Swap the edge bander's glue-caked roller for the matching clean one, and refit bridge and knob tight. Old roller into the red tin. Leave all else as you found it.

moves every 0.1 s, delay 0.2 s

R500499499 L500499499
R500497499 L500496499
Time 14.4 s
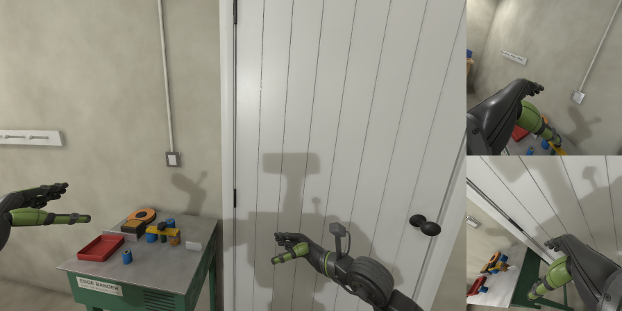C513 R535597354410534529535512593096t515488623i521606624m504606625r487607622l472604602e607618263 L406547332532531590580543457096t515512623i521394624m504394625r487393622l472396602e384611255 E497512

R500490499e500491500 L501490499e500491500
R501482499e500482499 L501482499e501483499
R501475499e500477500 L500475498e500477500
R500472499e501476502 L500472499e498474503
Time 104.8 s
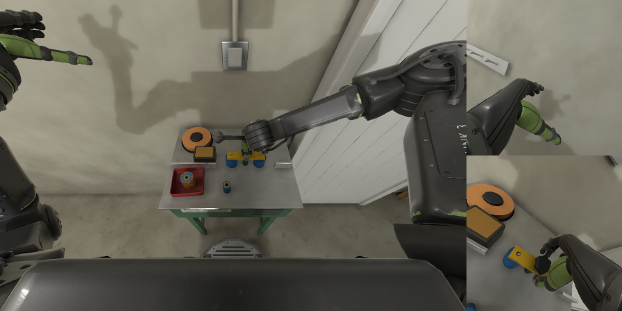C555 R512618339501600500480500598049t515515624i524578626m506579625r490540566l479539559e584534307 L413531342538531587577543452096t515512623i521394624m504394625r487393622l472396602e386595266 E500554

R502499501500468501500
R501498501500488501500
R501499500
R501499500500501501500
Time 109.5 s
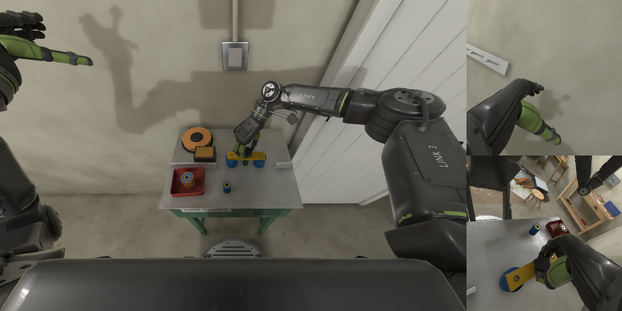C555 R513619340501600499405501468031t516523624i525569625m507570625r489543556l478542550e589552307 L413531342538531587577543452096t515512623i521394624m504394625r487393622l472396602e386595266 E500554

Rt503531490
hold
Rt503523493i497486496m499487496
Rt502517496i498490497m499491497
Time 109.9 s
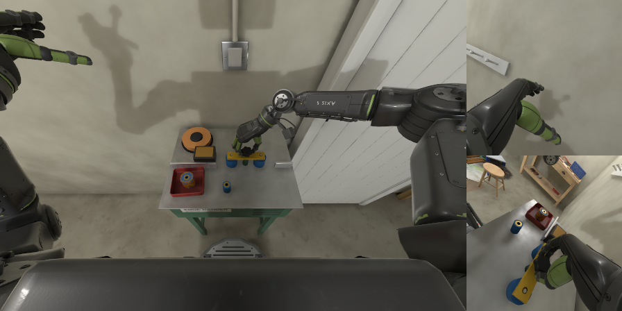C555 R513618340500600499401500487031t516523624i525568625m507570625r489543556l478542550e594547304 L413531342538531587577542452096t515512623i521394624m504394625r487393622l472396602e386595266 E500554

Rt500506499i499497499m500497499
R502499501501500500500t500499500i500501500m501501500
R502499501501499500500t500497500i500503500m501503500
R502499501501496500500t500496500i500504500m500505500
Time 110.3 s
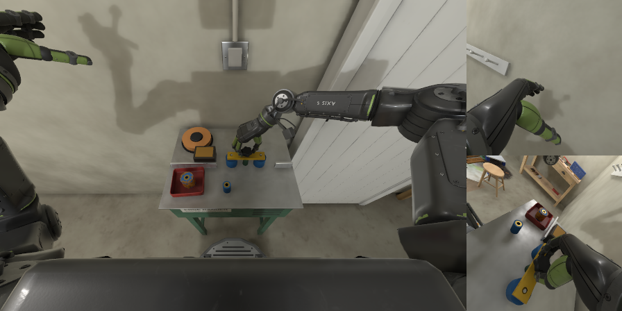C555 R513618340500600499401500487034t516522624i525570625m506571625r489543556l478542550e594547304 L413531342538531587577542452096t515512623i521394624m504394625r487393622l472396602e386595266 E500554

R501499500500484500500t499491500i499509500m500509500r500499504l500499503
R501499500500470500500t499494500i499509500
R501499500500457501500t499497500i499506500m500503500r500498507l501498506
R500499500500448501500i499500500r500500504l501499503
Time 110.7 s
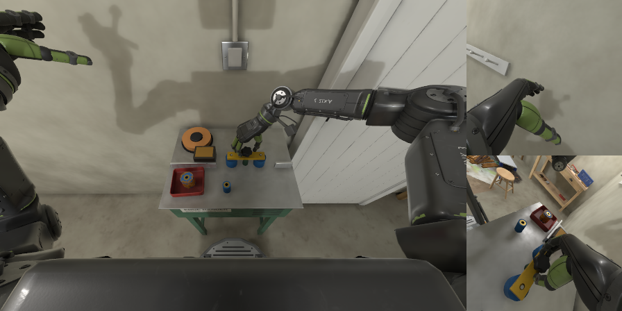C555 R513618340501600500407501464050t516514624i524578626m507579625r490542559l478541553e590550306 L413531342538531587577543452096t515512623i521394624m504394625r487393622l472396602e386595266 E500554

R499499500500445500500t500501500i500498500r500500504
R499498500500444500500t500501500l500500502
R500498500500444500500r500500502
R501499499500445499500r500500502
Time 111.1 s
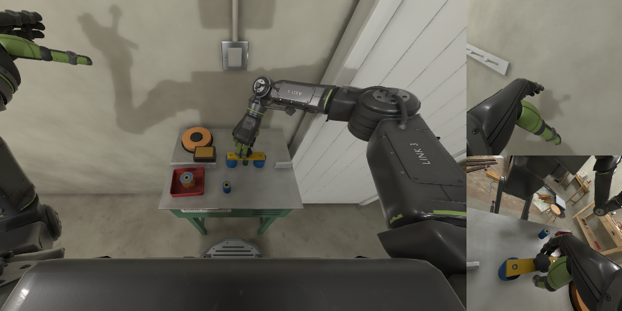C555 R513618341499600500471500404049t515515624i524579626m507579625r490541564l478539557e570554313 L413531342538531587577542452096t515512623i521394624m504394625r487393622l472396602e386595266 E500554

R501499499500445499500l501500502
R501499500500444499500m500499500r500499501
R501499500501445499500
R500499499501445500500e485483499
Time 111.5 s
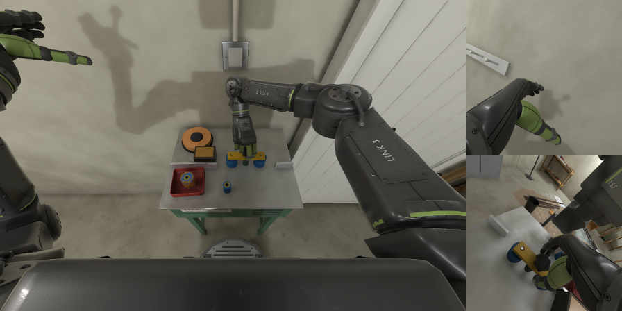C555 R513618341500600500551500414049t515515624i524579626m507579625r490541566l479539559e553553314 L413531342538531587577542452096t515512623i521394624m504394625r487393622l472396602e387595266 E500554

R500499498500444500500
R501499498500445500500
R501499499500445500500
R501499499500446500500
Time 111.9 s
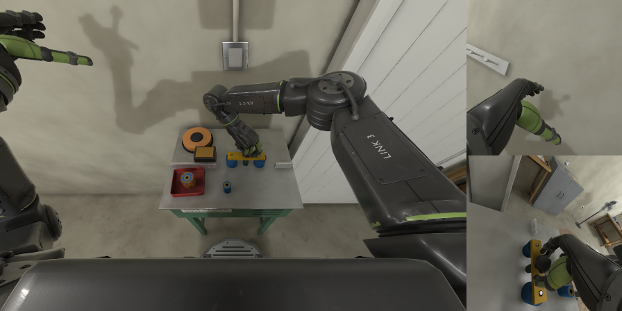C555 R513618341500600500598500480049t515515624i524579626m507578625r490540566l479539559e550546314 L413531342538531587577543452096t515512623i521394624m504394625r487393622l472396602e387595266 E500554

R500499498499446500500
R501499497499445500500
R501499497500445500500
R501499497500445500500e538493495
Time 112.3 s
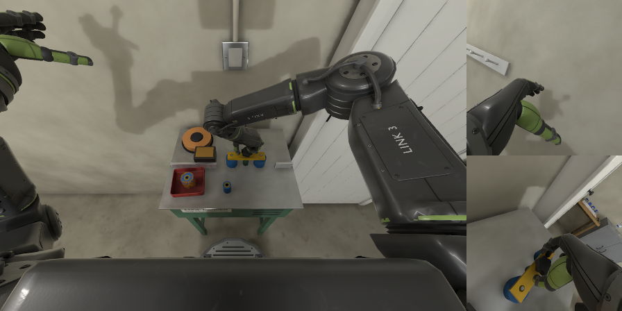C555 R512618341500600500587500550049t515515624i524579626m507578625r490540566l479539559e558538313 L413531342538531587577543452096t515512623i521394624m504394625r487393622l472396602e387595266 E500554

R501499498499446501500
R502500498499446501500
R502499498500445501500
R502499498500445501500
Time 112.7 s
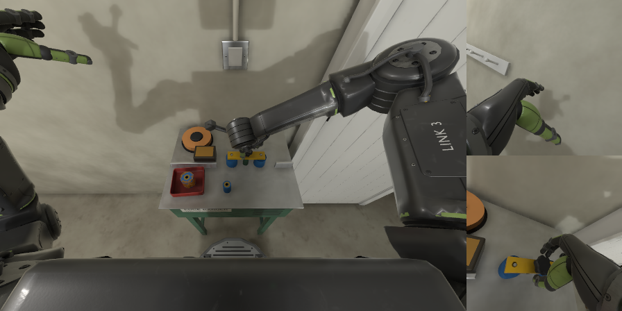C555 R512618340500600499522500598049t515515624i524579626m507578625r490540566l479539559e575533310 L413530342538531587577542452096t515512623i521394624m504394625r487393622l472396602e386595266 E500554

R502499499500445501500e536490483
R502499499500449501500
R502498501500468501500
hold
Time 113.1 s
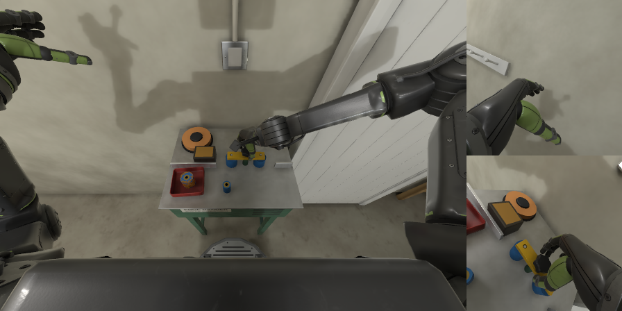C555 R513618339500600500439500579049t515515624i524579626m507578625r490540566l479539559e589529303 L413531342538531587577543452096t515512623i521394624m504394625r487393622l472396602e386595266 E500554

R500499500500499500500
hold
Rt500506500i500494500m500494500
Rt500512500i500487500m500488500
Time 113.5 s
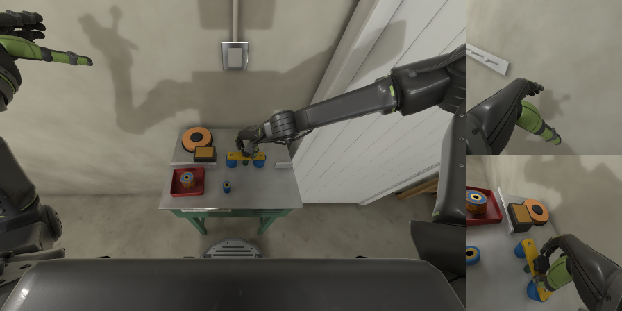C555 R513618340501600500436500577048t515515624i524578626m507578625r490540566l479539559e590528303 L413531342538531587577542452096t515512623i521394624m504394625r487393622l472396602e386595266 E500554

R501499500500501501500t500512500e504507500
R501499500500502500500t500509498i499496499m499497499e506510500
R501499499500502500500t502525493i498492497m499492496r500500497l500500498e505509500
Rt504539484i497484494m499485492
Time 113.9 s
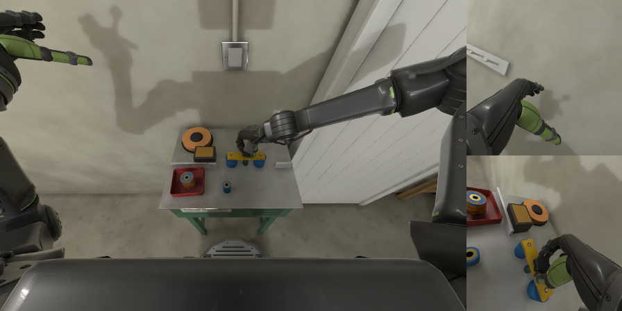C555 R513618340500600500437500578035t515520625i524570626m507570626r490540566l479539559e591530303 L413531342538531587577543452096t515512623i521394624m504394625r487393622l472396602e386595266 E500554

R501499500501504500500t504540483i498481494m499483492l501500497
R500498501501519500500t504541482i498478493m500479492r500500497
R500498501500535500500i497478493l501501498
R500498501501547500500r500500497l500500498e474509515
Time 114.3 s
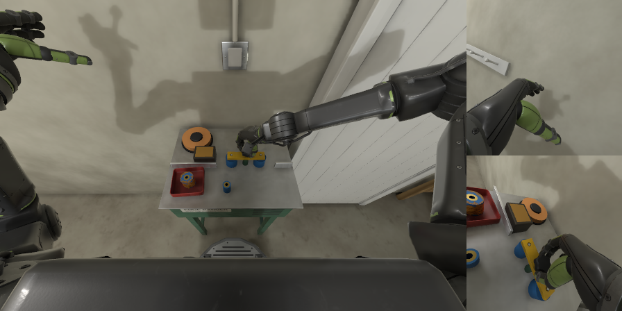C554 R513618340500600500447500585031t515524624i525570625m506570624r490540562l479539556e592533304 L413531342538531587577543452096t515512623i521394624m504394625r487393622l472396602e386595266 E500554

R500498501501553500500t505539484i496480494m498480493r500501497l500500498
R500498502501556499500t504536486i497482495m498482493l500500498
R500498502501556499500t504533488i497484496m499484494r500501497l500501498
R500498502501556499500t504530490i498487496m500487495l500501498
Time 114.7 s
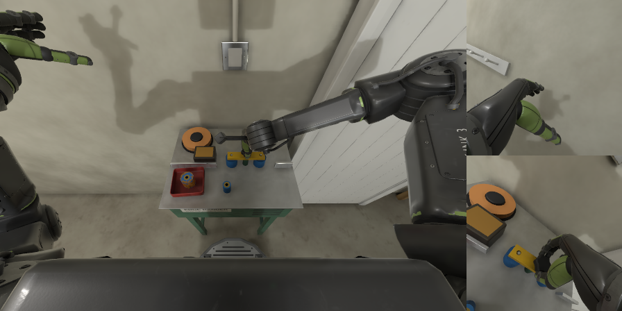C554 R512619340500600499530501596031t514523624i524569625m506569625r490541559l479540553e578538310 L413531342538531587577542452096t515512623i521394624m504394625r487393622l472396602e387595266 E500554

R501498502501556499500t505527492i498489497m500488496r500501498e457509508
R501498502501556499500t505524493i498490497m500489496l500501499
R501498502501556499500t505523494i498491498m500490497r500501499l500501499
R501498502501556500500t506525493i498490497m500489496r500501499e471508501
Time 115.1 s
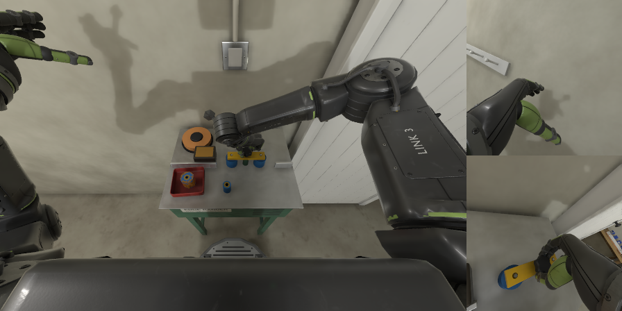C554 R512618340500600499590500543032t513523624i524569625m506570625r490542557l478541552e561543314 L413531342538531587577542452096t515512623i521394624m504394625r487393622l472396602e387595267 E500554

R501498502501557500500t507530491i498487497m500486495e471501500
R501498502501556499500t507532489i498485496m500484494
R501498501501556499500t508533488i498484495m500483493e485511500
R501498501501556500500
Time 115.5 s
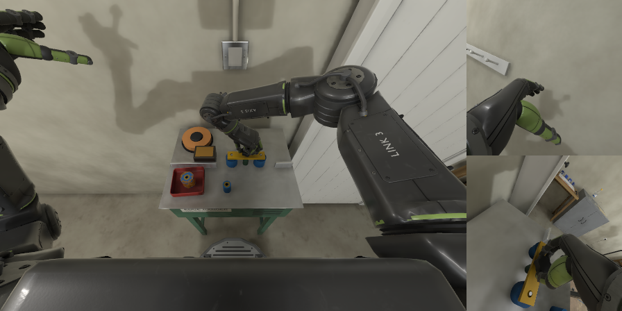C554 R513619341500600499593500462031t513524624i524569626m506571625r490543556l478542551e550547315 L413531342538531587577543452096t515512623i521394624m504394625r487393622l472396602e387595266 E500554

R502498501501556500500t507531489e501508500 Le500499500
R502498501501556500500
R502498501501556500500
R502498501501557500500
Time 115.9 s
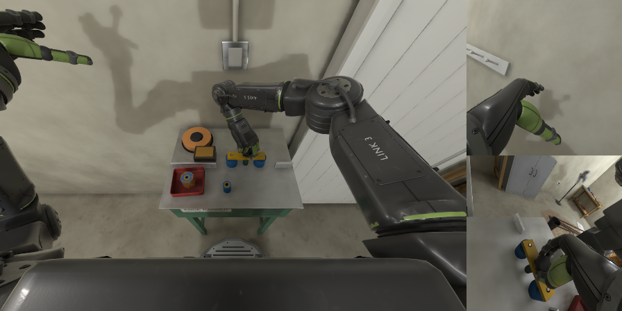C555 R513619340500600499545499411031t515525624i524570626m506572625r490543556l478542551e551551315 L413531342538531587577542452096t515512623i521394624m504394625r487393622l472396602e386595266 E500554

R502498501501557500500
R501498500501557500500
R501498500501557500500
R501499500501557500500
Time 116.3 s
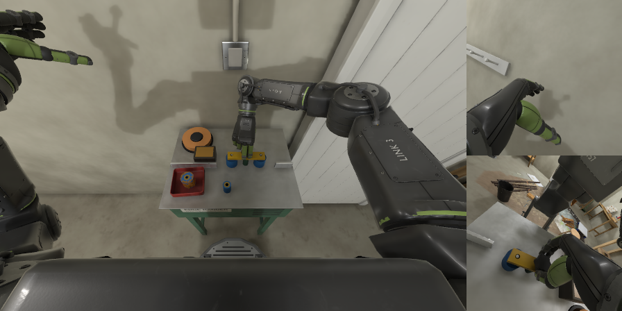C555 R513619340500600500464500407031t516525624i525570626m507571625r490543556l478542551e568553314 L413531342538531587577543452096t515512623i521394624m504394625r487393622l472396602e386595266 E500554

R501499500501557500500
R501499500501557500500
R501498499501553501500t502531488i497481494
R501498499500534501500
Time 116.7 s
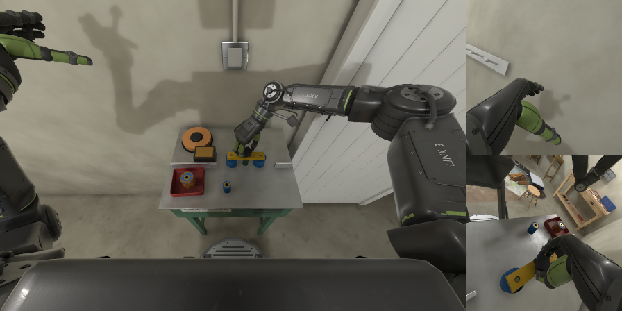C555 R513619340501600500407501464031t518525624i525570625m507571625r490543556l478542551e589549307 L413531342538531587577543452096t515512623i521394624m504394625r487393622l472396602e386595266 E500554

hold
hold
Rt503533488m499482494
Rt502525492i497486496m499486495
